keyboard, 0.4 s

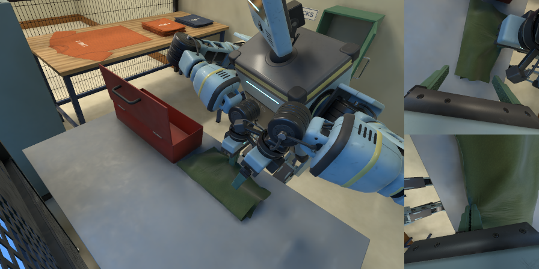R 149 582 533, 1 100 0, -70 1 -72, 2. L 158 469 389, -17 97 18, 70 -1 71, 100. Base. Camera 610, 4 66 75, 100 -7 0

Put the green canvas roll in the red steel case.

R> d17 r8 w18 x2
